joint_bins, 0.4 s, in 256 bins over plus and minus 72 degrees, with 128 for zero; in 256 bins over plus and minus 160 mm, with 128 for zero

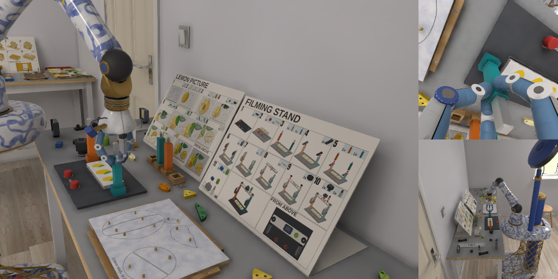R joints 47 42 -11 97 16 48 -157, 344 -373 111, 1 12 -99, -1 99 12, 8, tips 0 -3 143, 15 7 145, -15 8 145. Torso joints 590. Base. Camera 86 -1207 476, 51 79 -33, 85 -53 4

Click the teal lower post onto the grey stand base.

128 127 128 128 128 129 128 24 128 118 133 143 136 136 112 136 137 128 128 128 128
